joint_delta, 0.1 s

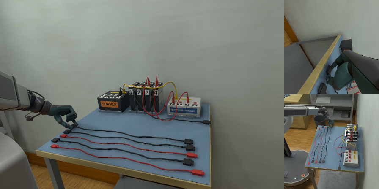R joints -43 69 126 -54 -72 50, 571 275 13, -1 -62 -79, 100 -1 0, 4, tips 14 32 121, 16 66 123, 6 35 84, -8 30 75, -17 32 67. Torso joints 700. Base. Camera 1 -329 386, 88 35 -31, 34 -94 -9

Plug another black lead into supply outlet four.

R523509474551574513496t501504499i500496499m500498496r500499496l501499496 B500500500
